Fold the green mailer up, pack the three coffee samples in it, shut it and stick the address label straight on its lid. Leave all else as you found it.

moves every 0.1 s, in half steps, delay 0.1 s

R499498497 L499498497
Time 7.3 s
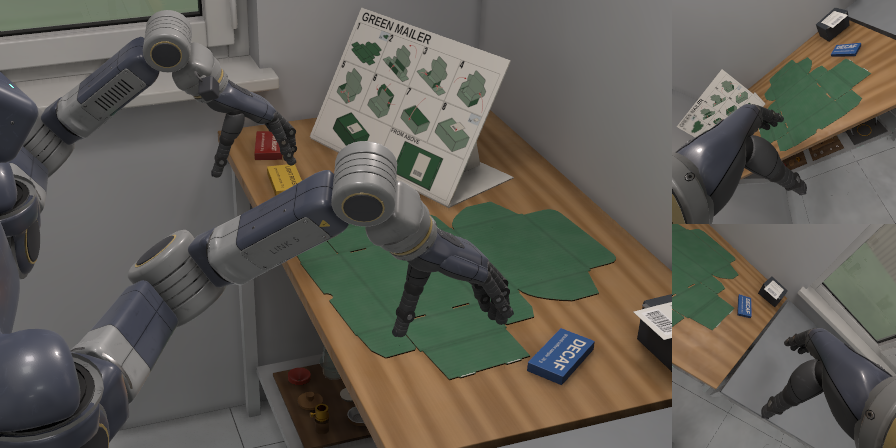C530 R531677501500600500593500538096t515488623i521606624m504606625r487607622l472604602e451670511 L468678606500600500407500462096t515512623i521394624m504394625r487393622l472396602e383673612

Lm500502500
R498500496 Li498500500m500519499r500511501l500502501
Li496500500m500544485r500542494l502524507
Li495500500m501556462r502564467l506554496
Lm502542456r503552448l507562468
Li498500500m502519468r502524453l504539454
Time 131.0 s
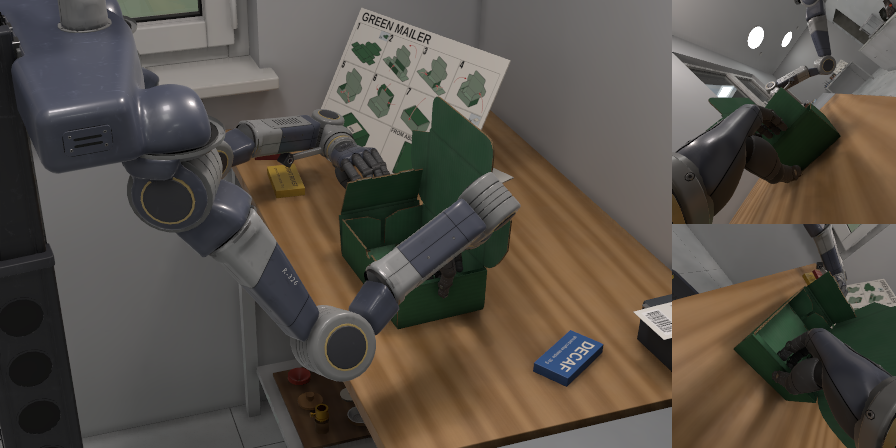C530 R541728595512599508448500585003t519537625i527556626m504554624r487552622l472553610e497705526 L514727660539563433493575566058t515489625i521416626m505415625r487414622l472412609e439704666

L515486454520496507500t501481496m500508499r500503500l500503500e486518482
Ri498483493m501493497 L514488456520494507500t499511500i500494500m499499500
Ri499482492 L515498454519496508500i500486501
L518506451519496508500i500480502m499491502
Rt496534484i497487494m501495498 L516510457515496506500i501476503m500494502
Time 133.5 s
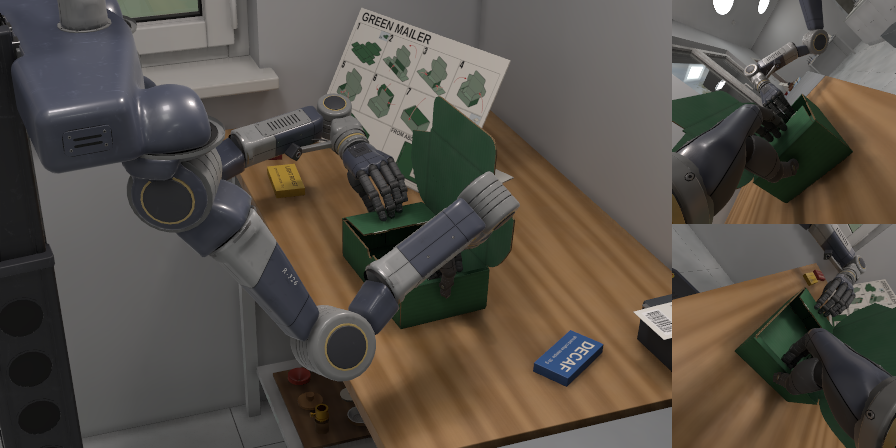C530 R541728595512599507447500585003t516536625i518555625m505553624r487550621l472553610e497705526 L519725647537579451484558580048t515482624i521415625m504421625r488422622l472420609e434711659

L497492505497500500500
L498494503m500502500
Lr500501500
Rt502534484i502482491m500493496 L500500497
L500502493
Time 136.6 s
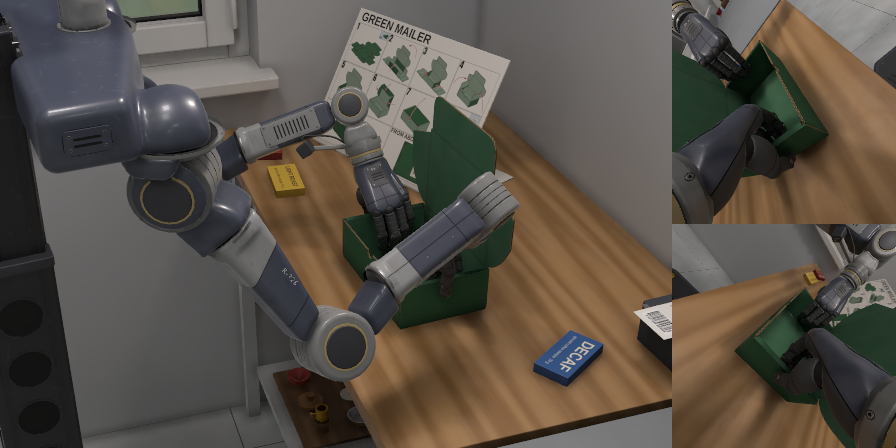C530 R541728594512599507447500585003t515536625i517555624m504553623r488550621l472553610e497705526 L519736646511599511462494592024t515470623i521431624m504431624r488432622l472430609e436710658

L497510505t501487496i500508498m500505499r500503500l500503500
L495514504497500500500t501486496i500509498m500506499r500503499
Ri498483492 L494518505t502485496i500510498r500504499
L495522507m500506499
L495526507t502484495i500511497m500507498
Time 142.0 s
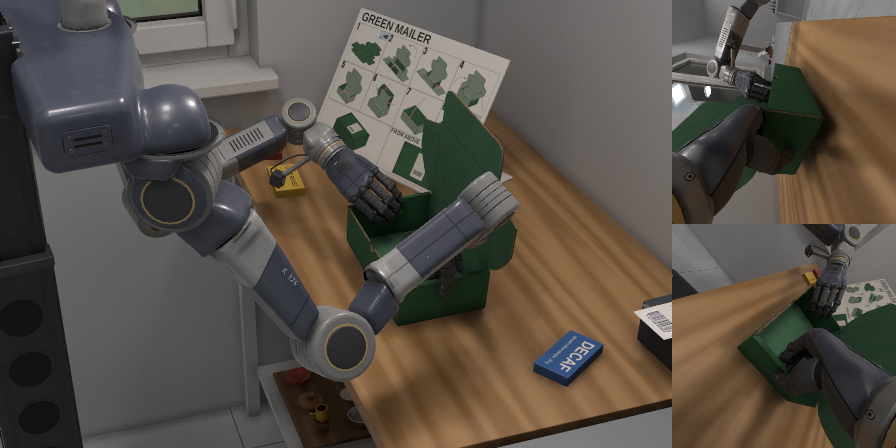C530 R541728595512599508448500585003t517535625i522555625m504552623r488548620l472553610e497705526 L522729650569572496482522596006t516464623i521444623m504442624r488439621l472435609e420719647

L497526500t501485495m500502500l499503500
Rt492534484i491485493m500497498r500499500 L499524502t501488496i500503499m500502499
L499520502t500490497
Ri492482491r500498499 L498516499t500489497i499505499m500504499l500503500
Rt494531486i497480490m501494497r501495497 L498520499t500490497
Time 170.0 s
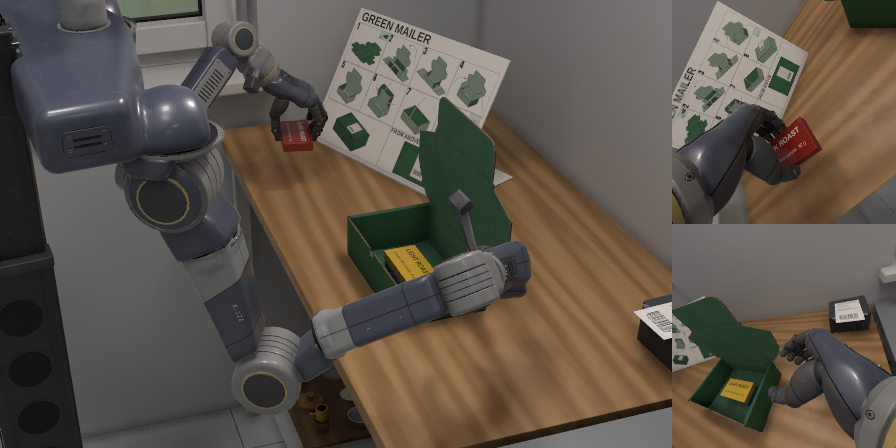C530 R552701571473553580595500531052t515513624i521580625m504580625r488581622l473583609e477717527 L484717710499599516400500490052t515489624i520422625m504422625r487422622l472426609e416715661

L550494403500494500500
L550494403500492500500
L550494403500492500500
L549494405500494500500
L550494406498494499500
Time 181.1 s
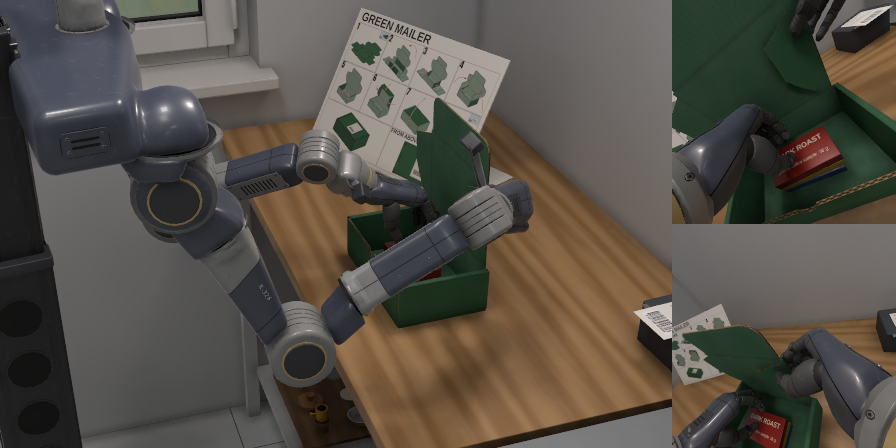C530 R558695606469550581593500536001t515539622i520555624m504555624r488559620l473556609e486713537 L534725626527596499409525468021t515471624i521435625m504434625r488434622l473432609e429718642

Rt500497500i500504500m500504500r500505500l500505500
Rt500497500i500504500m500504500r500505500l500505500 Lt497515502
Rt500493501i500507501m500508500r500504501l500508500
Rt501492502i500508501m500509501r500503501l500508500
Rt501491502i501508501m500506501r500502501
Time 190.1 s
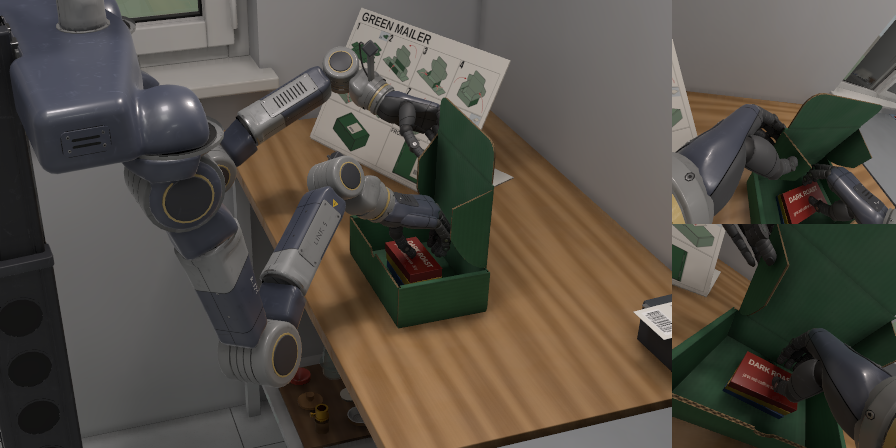C530 R536726621521596517593475528022t516528624i521566625m504566626r488566621l472568609e472719540 L542695651523550416403500474029t515478625i521433625m504434626r487433621l473431610e442706660

R495518497 L483470554502504501500t500494499i500502499m500502499r500506500l500505500
R492512497 L475468569503510502500t500492498i500503499r500499500l500500499
R489500495 L471486561508524506500t500495499i500501500m500500499l500498500
R483484493t497485502 L467508545514536508500t500502500i500496500m500496500r500493500l500494500
R481470492 L465522532517546510500t500506501i500494501m500494501r500494500l500494500
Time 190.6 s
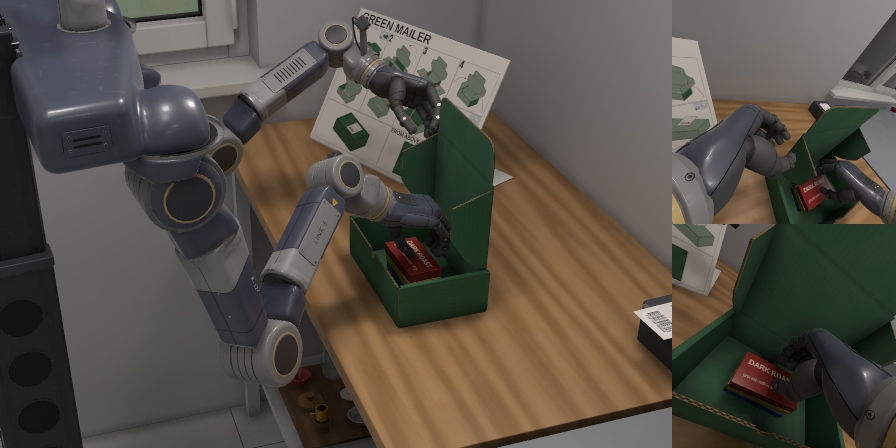C530 R535725621521597516593475528026t515524625i521566625m504566626r488566621l472568609e473719540 L537690664514553416402499483020t515471623i521435624m504435625r487434621l473432609e444699668

R484458491t500503500 L463528525519552511500t500506501i500494501m500495501
R486454492t501512499 L462532522520554510500
R485454494t502507499i500506500m500506500r500507500l500506500 L463532520519552508500i500499500
R485454494501500496500t501495499i500514500m500514500r500511500l500513500 L466530513517546500500m500499500
R485452494503500492500r500511500 L469526505514540490500
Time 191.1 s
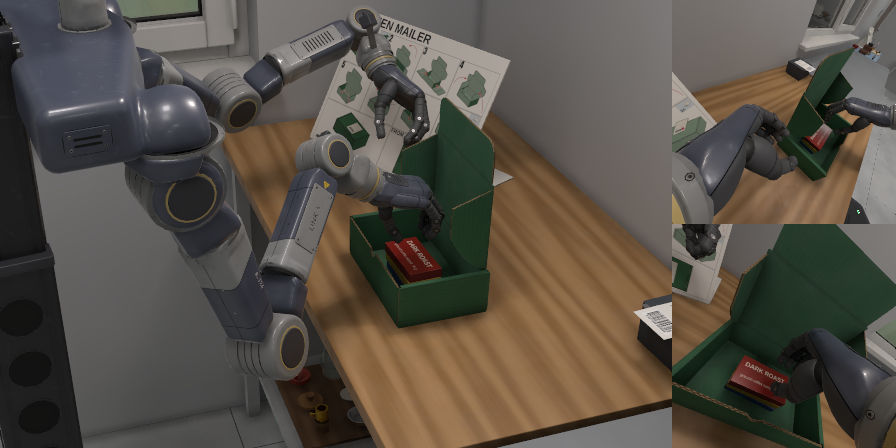C530 R531714619521596516593475528031t515523625i521569625m504568626r488569621l472571609e476717543 L525699674468566432406488533033t515477624i521429626m504429625r487428622l473427609e454678678

R486450495503500490500t500493500i500508500r500509500l500508500 L476522493510534475500
R487446498503500485500 L483518486504528461500
R488444499507500480500 L487518481499524453500
R488444499508498479500 L489518477497520449500
R488446499507498480500 L489518475496520448500
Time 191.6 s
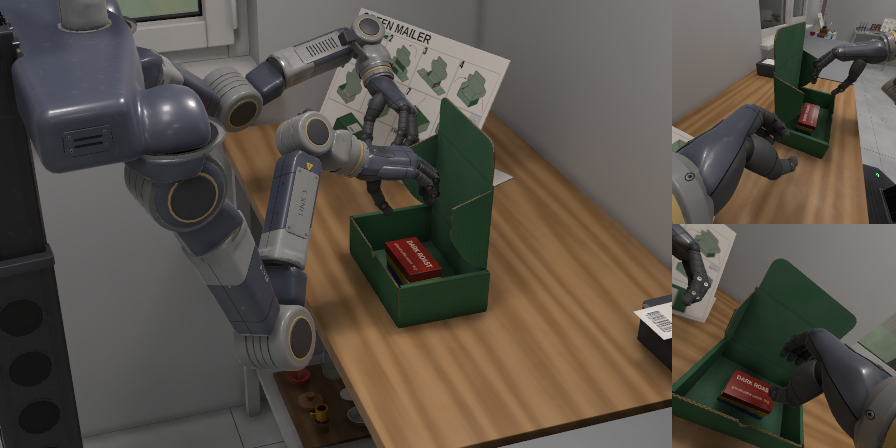C530 R528700619533593519589463527050t515514625i521579626m504579626r488580621l472582609e477716545 L520705672472579445418510556033t515477624i521429625m504428625r487428622l473427609e452684677

R490446497507500480500 L489516475496520448500e473542486
R490444497507500480500e513494502 L490516476497520446500e476536485
R488444499508498479500e515492503 L490518476497520446500e481532482
R491444499508500479500 L489520475496520448500
R491446499507500480500 L487520476496520448500
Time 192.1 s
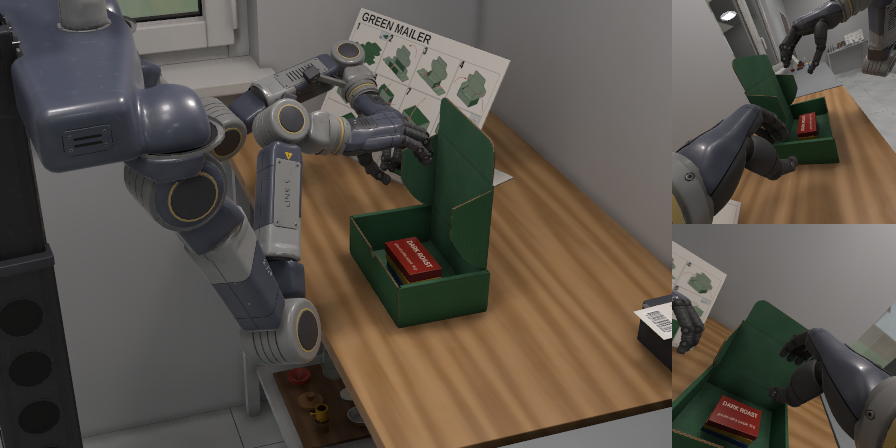C530 R526683619551582526578443525050t515514625i521579626m504579626r488580621l472582609e480715546 L519711665507583444449551570033t515477624i521429625m504428625r487428622l473426609e444698671

R488446499505498479500 L489518477496522448500
R488450499507498480500 L491518479496520450500
R494468498504500488500 L495512487498512469500
L497504493
R498500499501500498500
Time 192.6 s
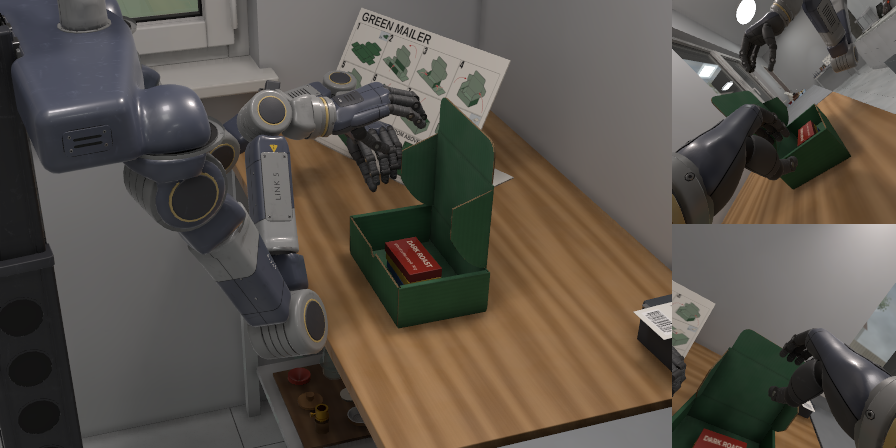C530 R524671619563572530569431522050t515514625i521579626m504579626r488580621l472582609e482713548 L518715661529574439483566573033t515477624i521429625m504428625r487428622l473426609e442701668

hold
hold
hold
hold
R499498494 L500498497
L501498496
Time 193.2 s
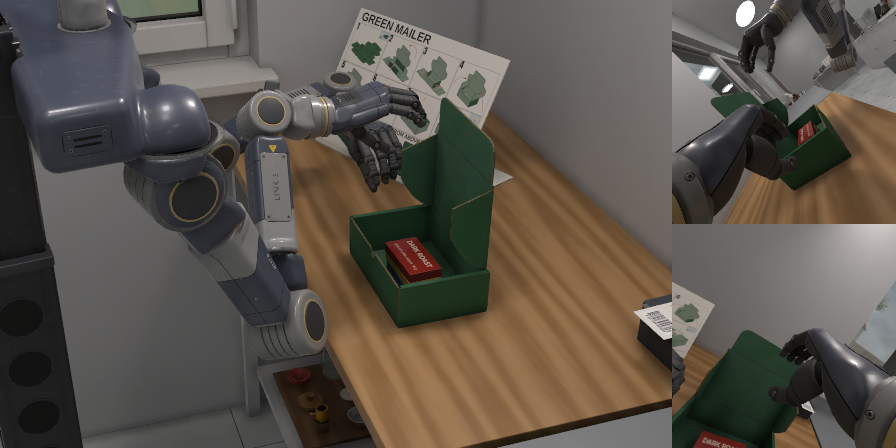C530 R524672620563571530568430522050t515514625i521579626m504579626r488580621l472582609e482713548 L518715661528574439483566573033t515477624i521429625m504428625r487428622l473426609e442701668

R501500496
hold
hold
hold
R526466509505498486500 L504514488500502500500
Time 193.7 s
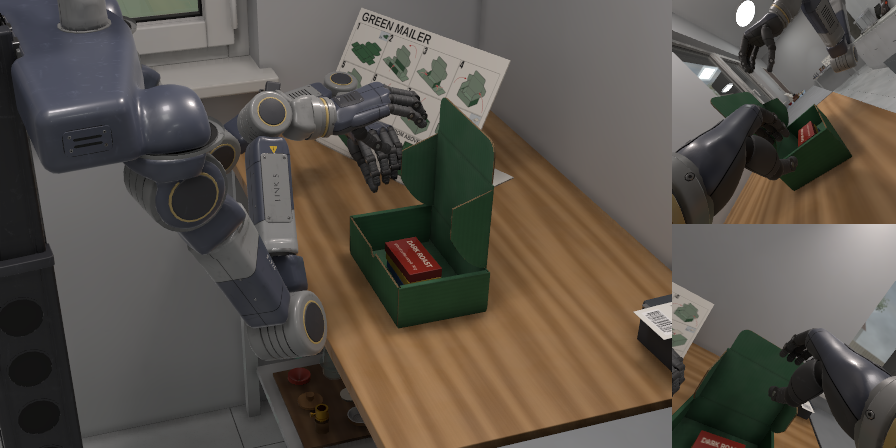C530 R524672619563571530568430522050t515514625i521579626m504579626r488580621l472582609e481714548 L518715661528574439483566573033t515477624i521429625m504428625r487428622l473426609e442701668

R555436520511496474500 L510530480
R570436523513496472500 L511532478500502500500
R571452524510498475500 L507526483
R573472528510498480500 L504520488
R575490529508498486500e524486490 L500516493
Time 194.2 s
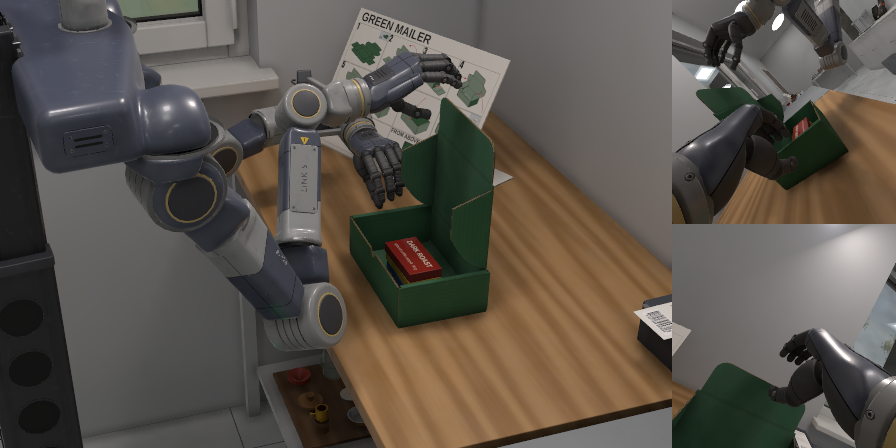C530 R541658626575554537552416517050t515514625i521579626m504579626r488580621l472582609e488710548 L520722656527574438484567573033t515477624i521429625m504428625r487428622l473426609e444701666

R572502530505498489500e523486492 L498514496
R565510527506498492500 L498514496
R541518515503498495500 L500518497
R510522503 L498520499
R482518494 L498520496
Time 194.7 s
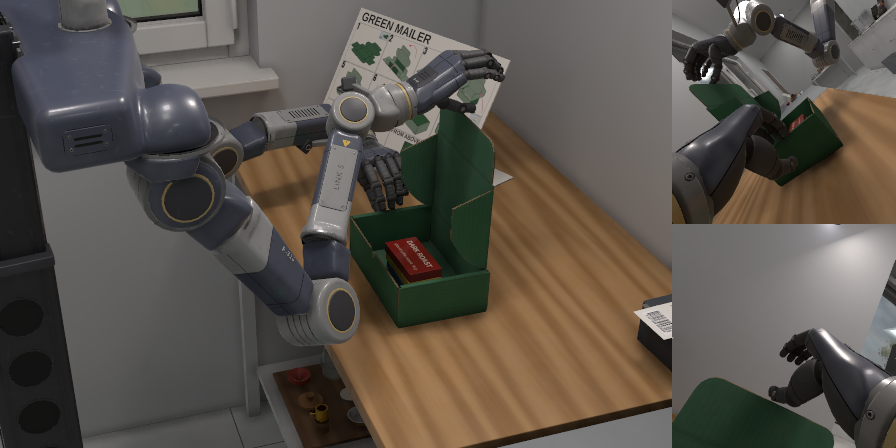C530 R557661633578547540545412515050t515515625i521579626m504579626r488580621l472582609e492708546 L520726656528573438485567572037t515477624i521426626m504425626r487428622l473426609e444701666

R465512487 L499518494m500504500
R458514487 Li501505499m500506499
R456518486t501495500 Li501506499m500507499
R458524487t501493500 Li501507499m500508499
R461530486500500500500t500489500i500502500m500501500r500501500l500502500 Li501508500m500508499
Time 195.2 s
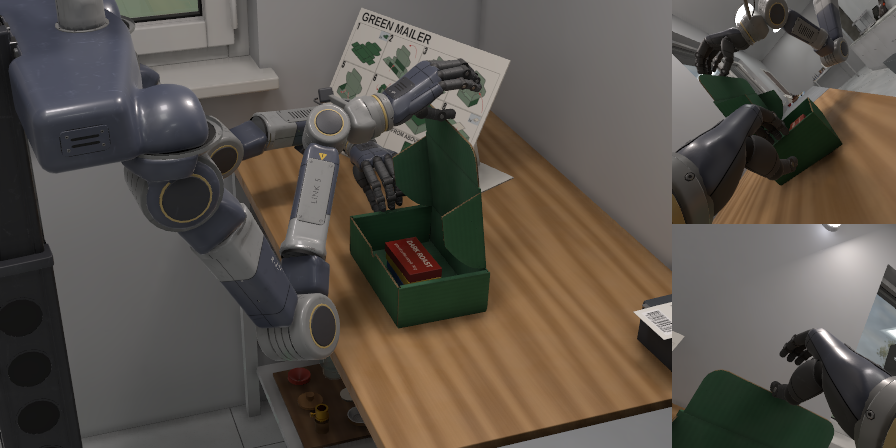C530 R547663629579546541544412514042t515522624i521579626m504579626r488580621l472582609e486712544 L520726656529572437485568572038t515478624i521425625m504425626r487428622l473426609e444701666

R467536488505500494500t500484500m500502500r500502500 Lm500509499
R477542491508498486500t500481501i500501500m500501500r500501500 Li501509499m500509499
R491556496507498483500t500473501i500504500m500504500r500504500l500504500 Lm500509498
R506566502505498489500t499470501i500501500m500501500r500501500l500501500 Li501509499m500510498
R519560508495502511500t498460499i500506500m500506500r500506500l501503500 Li500509499
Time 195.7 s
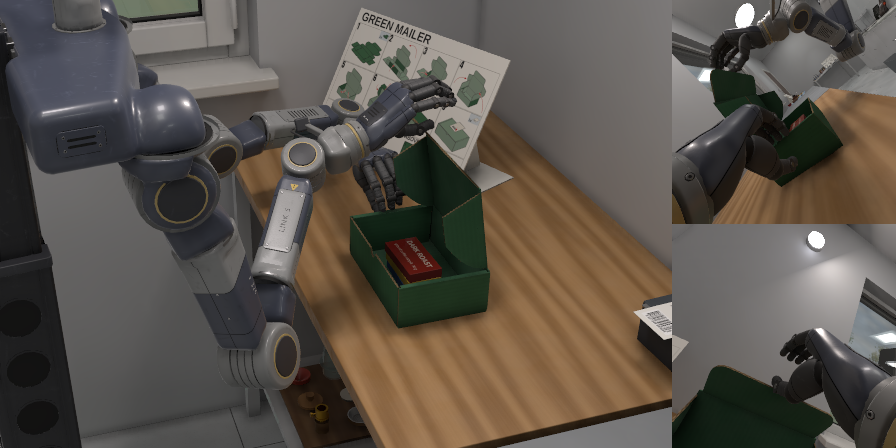C530 R539670626582535544535407510045t517522624i521582626m504582626r488583621l472586610e473718537 L520726656529572437485568572036t515478624i521427626m504427626r487428622l473426609e445700666

R521532508484506533500i500502500m500502500r500502500l500501500
R517520507479510546500t499480497i500505500m500505500r500505500l500503500e566472542 Li500510498m501510498
R517520507477510552500t500488498
R518518506478508555500t499493499l500502499 Li500511498m501511497
R518518506479508554500t498502501i500499500m501499500r500499500l500500499 Li500511498
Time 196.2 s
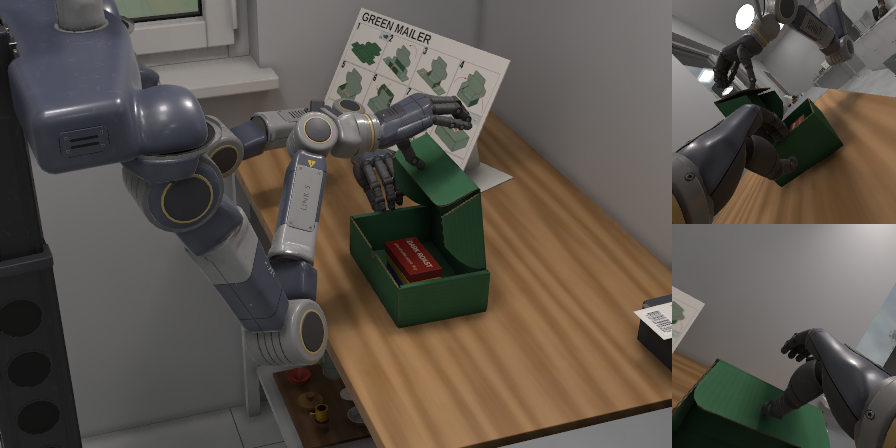C530 R543679628566569531566428519083t517490622i521588626m503588626r488588621l472589609e482714544 L521726656529572437486568572036t515478624i521427626m504427626r487428622l473426609e445701666

R515520506479506554500t498511502i500501500m501500500 Lm500512497
R514520505480502555500t499516503i500496500m500497500 Li500512497
R510520503483498554500t500525502i499490500m500494499
R507522500484498550500t501525500i499487499m500493499r500494500l499498499 Lm500512497
R497522498488498538500t501529497i499485498m500491498r500492500l499496499 Li500512498
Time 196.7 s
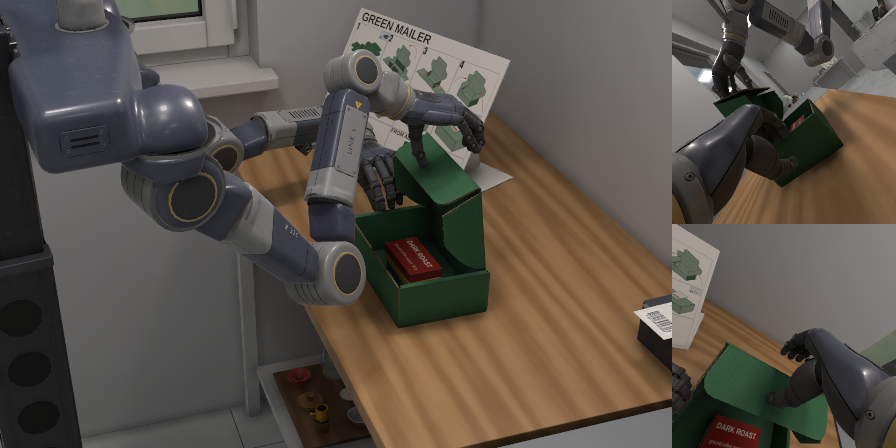C530 R545685629522596514593475527058t516509626i521581626m504583625r488587621l473586610e495700560 L521726656529572437486568572035t515478624i521428625m504428625r487428622l473426609e445701666

R485520497491498526500t501528493i500484497m500488498r500491500l499493499
R477520494494498518500t501524493i500482497m500484499r500491500l499492499
R474524491496500512500t499493501i501504501m500500502r500497500l500498500 Li499512498
R468530489500500500500t499492503i501504502m500505502r500493500l500494500 Lm501512497
R462536488504502488500t499495502i500504501m500507501
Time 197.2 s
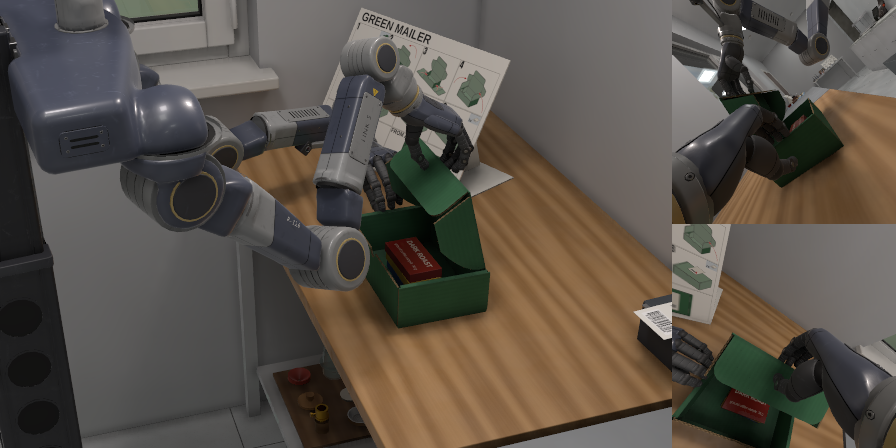C530 R538691627503600508595495529031t516527623i521572625m504573625r488575621l472577609e496698563 L520726656529572437486568572034t515478624i521428626m504428625r487428622l473426609e445701666

R456538486509502474500t499500500i500499500m500501500r500496500 L500520497505500503500m501512497
R453538486510502465500t500499500i500499500m500498500r500499500l500501500 Li500512497
R456540486511504464500t500497500r500501500
R462542488511504464500m500498500 Li500512497
R465544490512502462500t500498501
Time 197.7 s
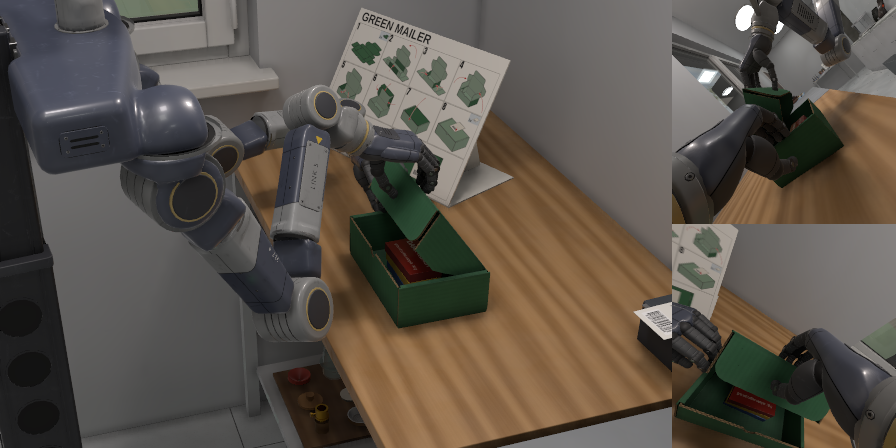C530 R527700623531594516591466525035t516522624i521572625m504573625r488572622l472575609e480714550 L521726656529572437486568572034t515478624i521429625m504429625r487428622l473426609e445701666

R468544489512500462500m500499500
R471544489512498462500t499499501
R474542491513496465500
R484526496509496477500t499501500
R494510501
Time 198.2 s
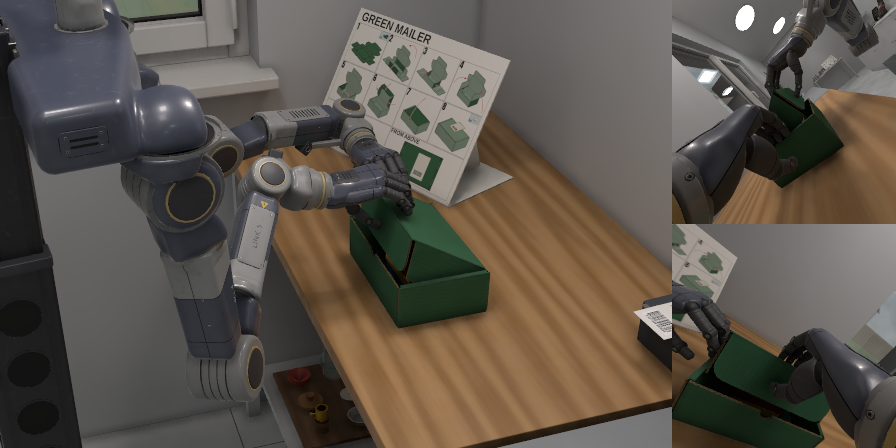C530 R521710621555580525577440522037t516520625i521572625m504573625r488573622l472575609e461722535 L521726656529572437486568572034t515478624i521429625m504429625r487428622l473426609e445701666

Rt499502499 Lm501511496
hold
R502502501
R496514499504498491500t499503500 Li499512498
R490524497506498485500t499498500i500506500m500505500r500505500l500505500 Lm500511497
R486524495503498492500t499496500i500507500m500507500r500506500l500506500
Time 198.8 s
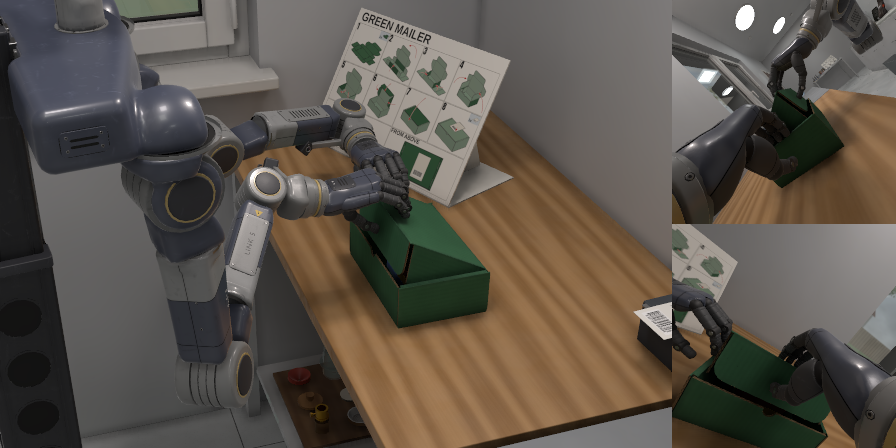C530 R520712621559576527573435521038t515520624i521572625m504573625r488573622l472575609e454722530 L521726656529572437486568572034t515478624i521429625m504429625r487428622l473426609e445701666

R487518493497502505500i500505500r500504500l500504500
R490512493490506517500t499494500i500504500m500505500r500504500l500504500
R489510495487506525500t500496500i500502500r500503500
R491508496488502531500r500503500
R491510496488500533500
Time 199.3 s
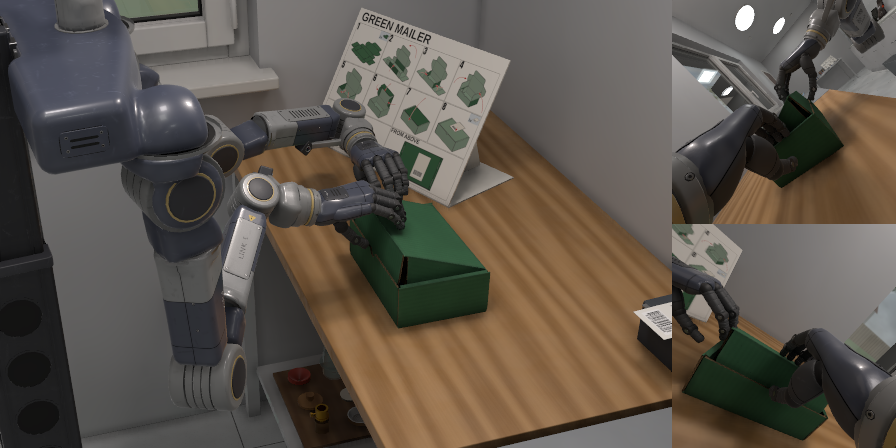C530 R517716619553583520579444523053t514514624i521581626m504582625r488580622l472582609e457722532 L521726656528572437486568572034t515478624i521428626m504428625r487428622l473426609e445701666

R492512497487500535500t501500500i499499500m500498500r500499500 Li499513497
R494514498490500535500r500499500e547490527
R497516498489498532500m500496499
R498518499490498527500i500499500 Li500513497
R500520500495500521500m499495499
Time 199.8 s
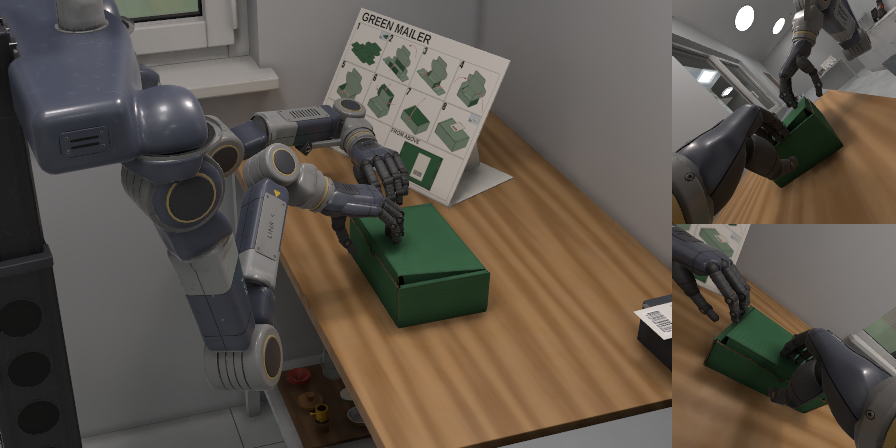C530 R514720618524596511592474528054t515513624i521581626m504583625r488581622l473583609e468720539 L520726656528572437486568572034t515478624i520429626m504429625r487428622l473426609e445701666

R500520500497500510500
R500512500499500504500
Rm500498501
hold
hold
R497478498 L494484515
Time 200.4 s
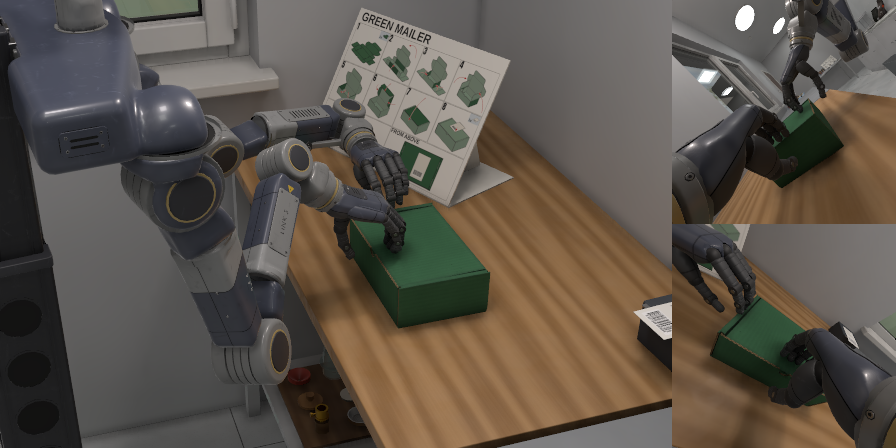C530 R514723618515598508594483529052t515513624i521580626m504580624r488581622l473583609e470719540 L521726656529572437486568572034t515478624i521429625m504429625r487428622l473426609e445701666

R499452494t500504500i500496500m500496501r500496500l500497500 L489448532
R516444484502500497500t500512500i500488500m500489500r500488500l500489500 L492432529506500505500i500502499m500499500
R532456469503500492500i500488500m500488500r500488500l500489500 L497442510510500507500i500491502m500491502
R555476451504500488500t500510500i500494500m500495500r500495500l500490500 L506462492513498507500i500489503m500490503
R572490441506502485500t500503500i500495500m500496500r500496500 L516478482514498508500
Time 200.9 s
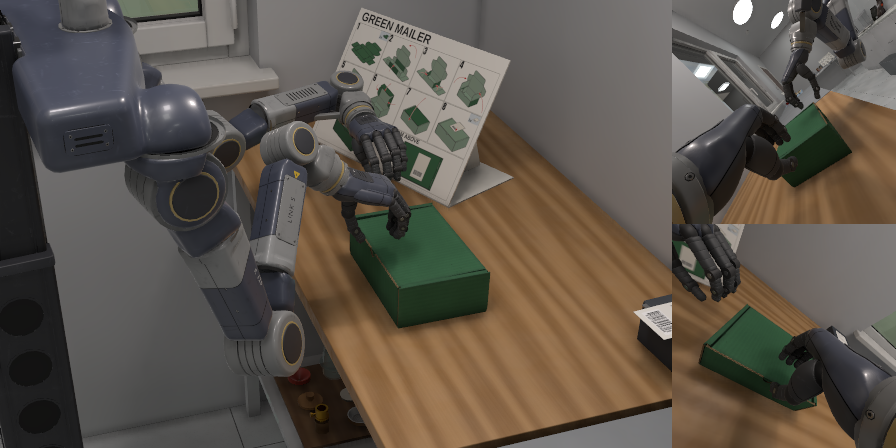C530 R519713614518598509594480529031t515523624i521569626m504568625r488570622l473572609e473719540 L520714661525577442482563576028t515477624i521435624m504433624r487428622l473426609e445699669

R580496440507502483500t500503500i500497500 L519486477515498510500i500496501
R580498439506502482500t500502499i500496499 L520486480515496510500e509488504
R580496439506502482500t501510498i500494498m501496499 L518486478515496510500e509488504
R578496440506500482500t500501500i501500500m501500500 L517486480515498510500
R578498440506500482500i500502501m500501500 L518486478515498510500
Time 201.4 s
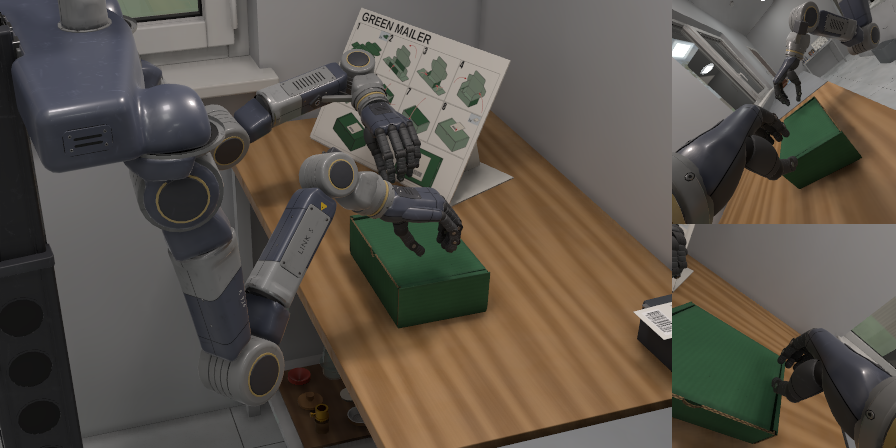C530 R542711598533593514590464526018t516531623i521563624m504565625r488567622l473569609e464721532 L525710656518587454475550583033t515477624i521429626m504429625r487428622l473426609e448696669

R579498438507502483500i500503501 L518486478515498510500
R580496440507502483500 L518486478515498510500
R579496441506502482500 L518488478516496509500
R579496441506502482500 L518486478516496509500
R578496440507502483500 L517486480515498510500
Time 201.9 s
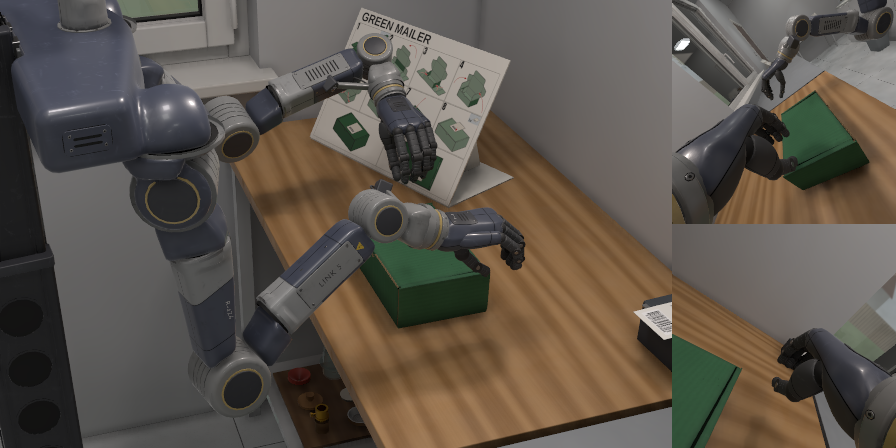C530 R562711583546587518584451523023t515528624i521566625m504567625r488567622l473569609e462721530 L530707652511593466469536588033t515477624i521429626m504429625r487428622l473426609e452693668

R579496438507502483500 L517486480515498510500
R579498438506502482500 L517488480515498510500
R579496441506500482500e535492476 L518488478515498510500
R578496443507500483500 L518486478515496510500
R578498443507502483500 L517486480515496510500
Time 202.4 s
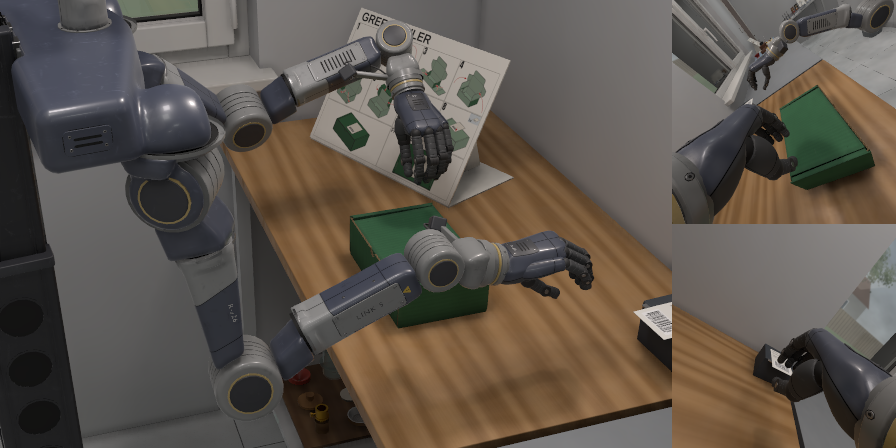C530 R585710567559577523575437519023t515528624i521566625m504567625r488567622l473569609e469720526 L535704647502598479464520591033t515477624i521429626m504429625r487428622l473426609e459686667

R573498446504502484500 L514488481513498509500
R543498464503502490500 L508492489509500504500
R511498488
hold
R495496504
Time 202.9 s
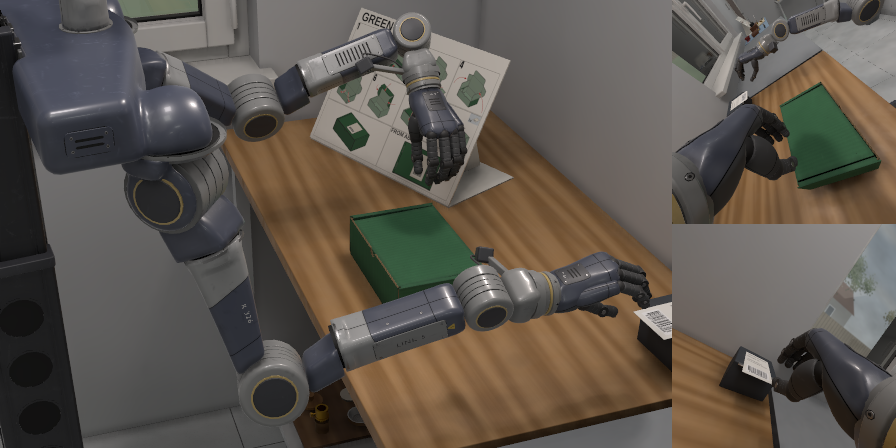C530 R601709556567570525568428515023t515528624i521566625m504567625r488567622l473569609e477716520 L538702643495599489462508592033t515477624i521429626m504429625r487428622l473426609e463681665

hold
hold
hold
R498498503 L497502500
hold
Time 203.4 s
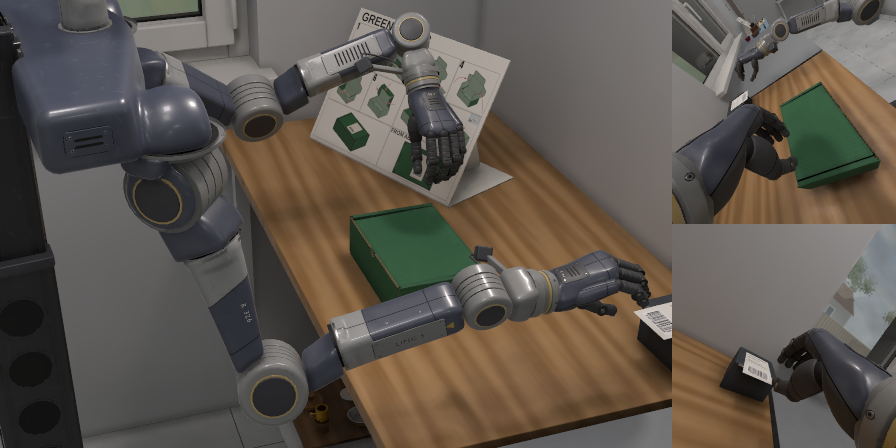C530 R601709556568570525568428516023t515528624i521566625m504567625r488567622l473569609e477717520 L538702644496599489462508592033t515477624i521429626m504429625r487428622l473426609e463681665

R496498502
L497498500
hold
R505510503503500492500
R517528510506498482500
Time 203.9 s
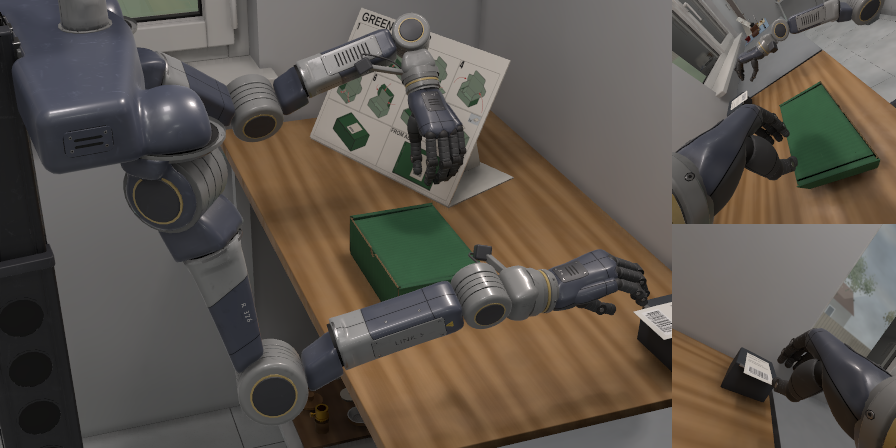C530 R601709557568569525567428515023t515528624i521566625m504567625r488567622l473569609e477717521 L538702644496599489462508592033t515477624i521429626m504429625r487428622l473426609e463681665

R527542514509500477500
R529546511510502475500
R529546508509502477500
R526538504507502480500
R523524512505500486500
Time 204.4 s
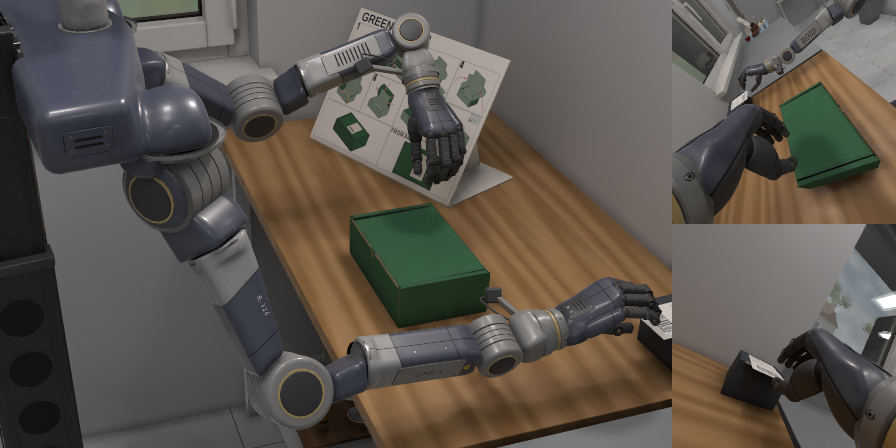C530 R609720560581551529551415509023t515528624i521566625m504567625r488567622l473569609e483711509 L538702644496599489462508592033t515477624i521429626m504429625r487428622l473426609e463681665

R522514514
R521508512500500497500
R520506510
R517504507
R507500505
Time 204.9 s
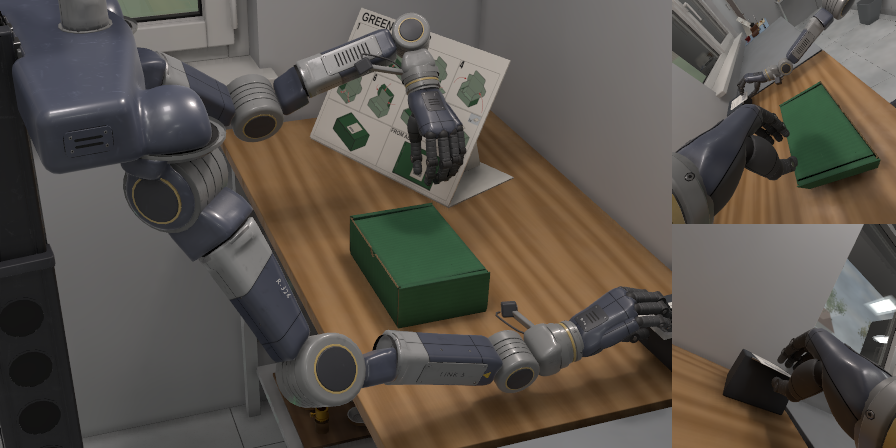C530 R616724563583547530547412508023t515528624i521566625m504567625r488567622l473569609e494705512 L538702644496599489462508592033t515477624i521429626m504429625r487428622l473426609e463681665

R499498502
hold
Rt500505500i500495500m500495500r500495500l500495500
hold
Ri500495500m500495500r500495500l500494500
Rt500504500i500495500m500495500r500495500l500494500
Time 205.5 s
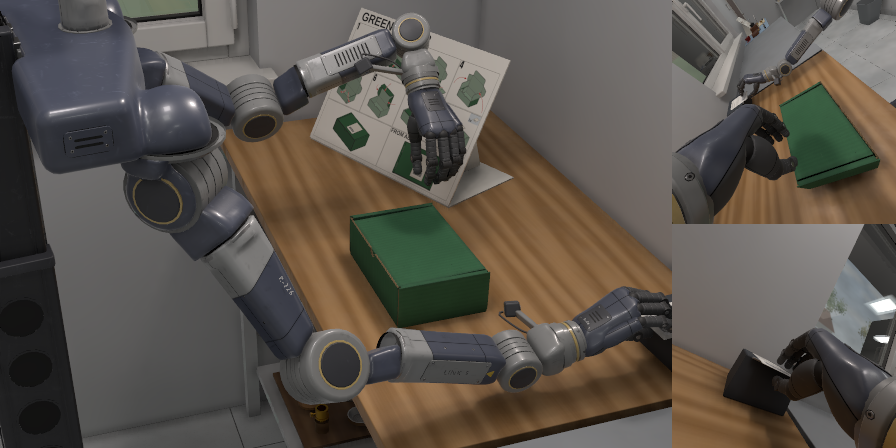C530 R617724563583547530547412508015t515532624i521562625m504562625r488563622l473565610e494705512 L538702644496599489462508592033t515477624i521429626m504429625r487428622l473426609e463681665

Rt500503500i500495500m500495500r500495500l500494500
Rt500504500i500494500m500495500r500495500l500494500
Rt500504500i500494500m500495500r500494500l500494500
Rt500504500i500494500m500495500r500494500l500494500
Rt500504500m500497500r500495500
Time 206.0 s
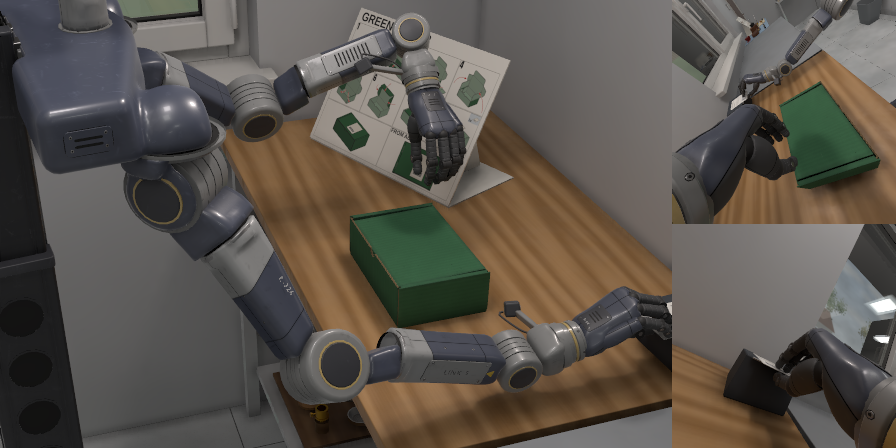C530 R617724563583547530547412508004t515536624i521555626m504556625r488556622l472557610e494705512 L538702644496599489462508592033t515477624i521429626m504429625r487428622l473426609e463681665

Rt500503499i500496499m500498499r500499499l500496500
Rt501516494i499491496m501496497r500497499l500497500
Rt503527487i499485493m501492496r501495498
Rt504530485i498483491m501490495r501495498
Ri498482491r501494497l500499499
